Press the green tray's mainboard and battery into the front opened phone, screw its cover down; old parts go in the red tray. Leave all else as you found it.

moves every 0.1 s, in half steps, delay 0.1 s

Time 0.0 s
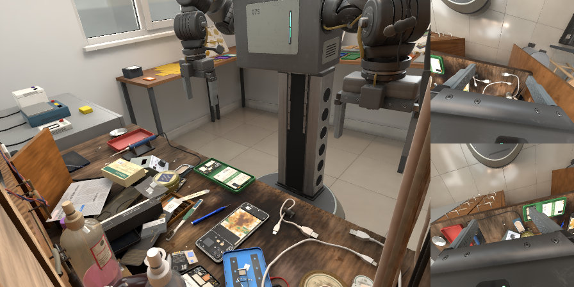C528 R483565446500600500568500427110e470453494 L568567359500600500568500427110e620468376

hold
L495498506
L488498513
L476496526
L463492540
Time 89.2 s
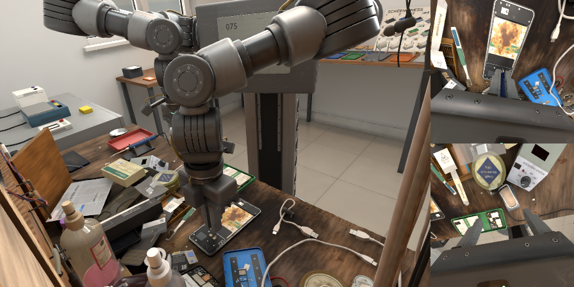C528 R471586409500600500432500573088e416492418 L489598345500600500569500428008e545509357

L500498500500612500500
L500500500500618500500
L500498500500618500500e491466513
L500500500500618500500
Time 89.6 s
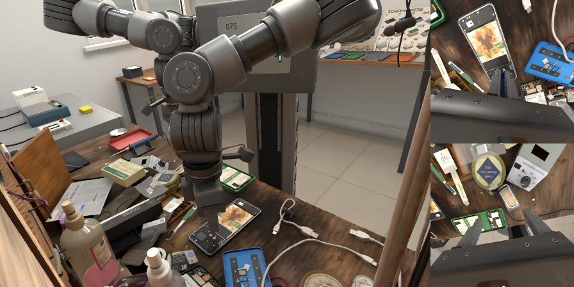C528 R471586409500600500432500573088e416492418 L489598345501600500505500400008e543504359

L500498500500618500500e495480509
L500498500500618500500e499496501
L500500500500618500500e501502499
L500502500500618500500
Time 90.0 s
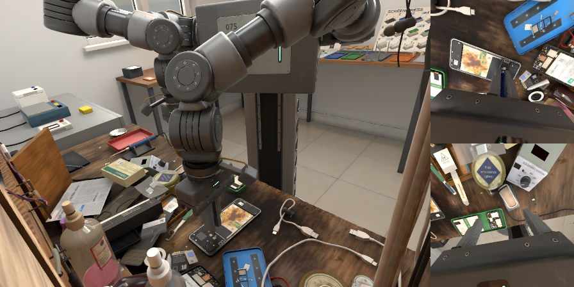C528 R471586409500600500432500573088e416492418 L489597345501600500429500430008e542499361

L500500500500618500500e503496500
L500498500500618500500e506500497
L500500500501618501500e507502495
L500500500500618500500e501500499
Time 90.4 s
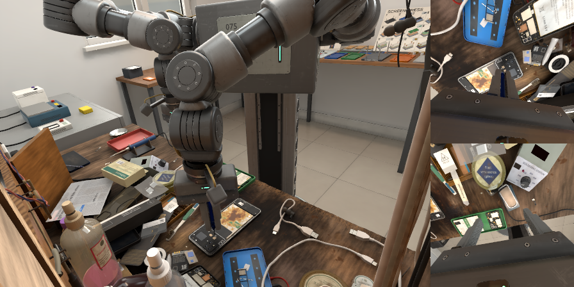C528 R471586409500600500432500573088e416492418 L488598345500600499400500507008e542499361

L500500500500616500500e503496500
L500500500500618500500e501502499
L500500500500618500500e500500500
L500500500500620500500e500500500
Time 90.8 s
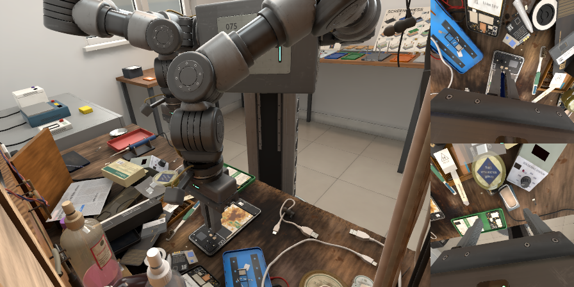C528 R471586409500600500432500573088e416492418 L488598345500600500438500578008e542499361

L501500501500620500500e500498500
L501500501500620500500e501502499
L500498500500618500500e500500500
L500500500500618500500e500500500
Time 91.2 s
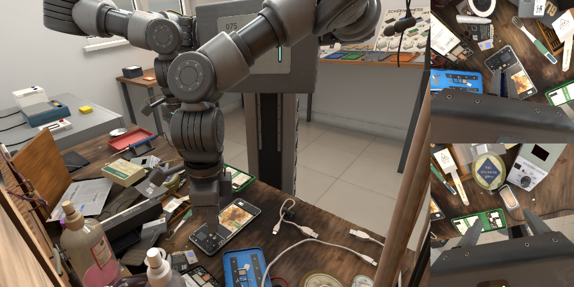C528 R471586409500600500432500573088e416492418 L489598345500600500528500596008e543499361

L500500500500618500500e503496500
L500500500500610500500
L500502500500572500500
L499504501
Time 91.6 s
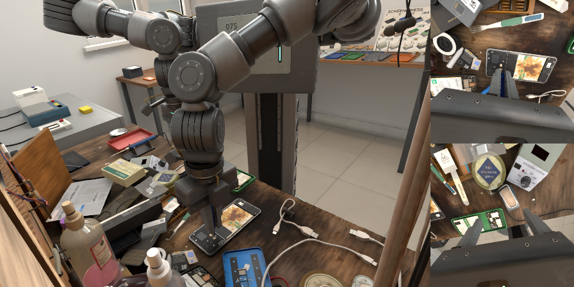C528 R471586409500600500432500573088e416492418 L489598345500600500588500547008e542497362

hold
L500502500500500500500
hold
hold
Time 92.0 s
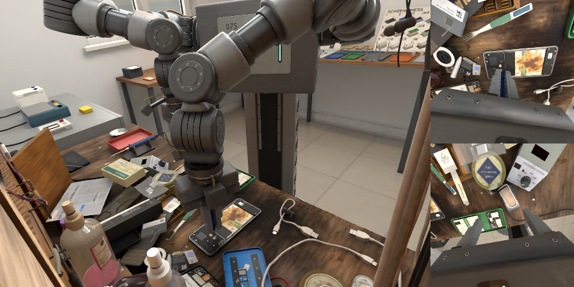C528 R471586409500600500432500573088e416492418 L488598345500600500591500542008e542497362

L500504500500492500500
L500504500500484500500
L500506500500478500500
L500508500500470500500
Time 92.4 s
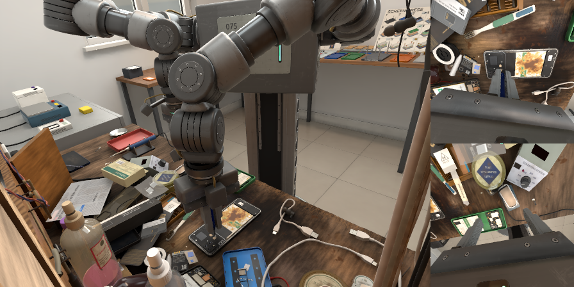C528 R471586409500600500432500573088e416492418 L488598345500600500587500548008e542498362

L500508500501440501500
L501508499501408501500
L501508499500392500500
L501506499500388500500
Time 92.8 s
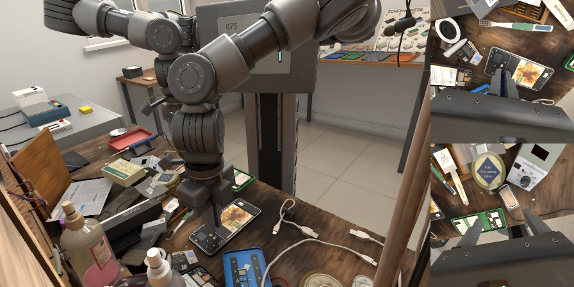C528 R471586409500600500432500573088e416492418 L488598345499600500556500583008e543501360

L500506500500386500500
L500506500500388500500
L500506500500388500500
L500506500500386500500e505522494
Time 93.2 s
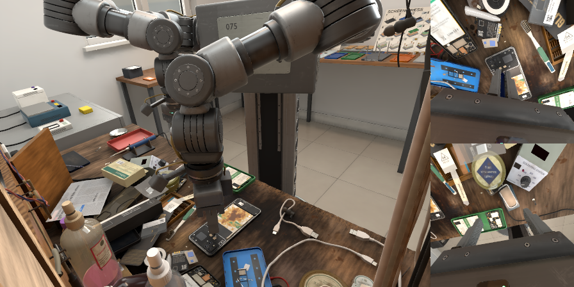C528 R471586409500600500432500573088e416492418 L488598345500600499481501598008e545506358

L501506499500386500500e503512497
L501506499500388500500e500500500
L501506499500386500500e500500500
L501506499500394500500e496506502
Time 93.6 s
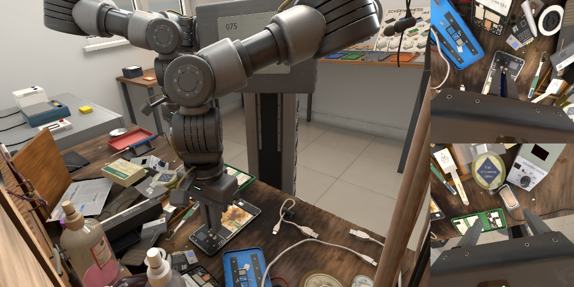C528 R471586409500600500432500573088e416492418 L488598345500600499416500555008e545509357

L501506499501432499500
L503506500501472499500
hold
L501506501500498500500
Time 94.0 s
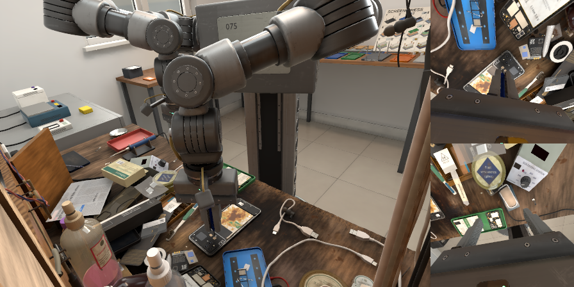C528 R471586409500600500432500573088e416492418 L488598345500600500402500518008e545509358

hold
hold
L500502500
L500498500
L500496500
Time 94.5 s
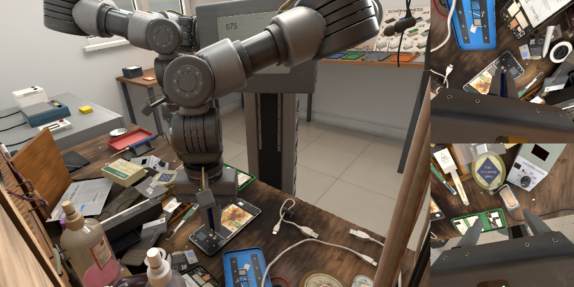C528 R471586409500600500432500573088e416492418 L488598345500600500401500517008e545509358

L500492500
hold
hold
hold
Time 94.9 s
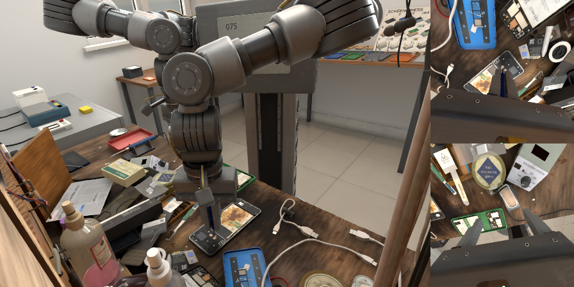C528 R471586409500600500432500573088e416492418 L488597345500600500401500517008e545508358

hold
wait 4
L500498500500546500500
L503496500500592500500
L501494501500614500500
